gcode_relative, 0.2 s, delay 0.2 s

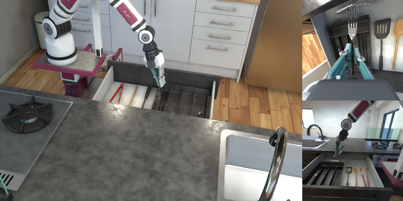R 447 581 902, 11 33 -94, -17 -92 -34, 7. Camera 1664 768 1803, -76 -14 -64, -21 98 3

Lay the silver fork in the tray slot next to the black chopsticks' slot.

G91 G1 X-25.0 Y16.5 Z-35.1 A-4.9 B-5.1 C2.2 S0.0
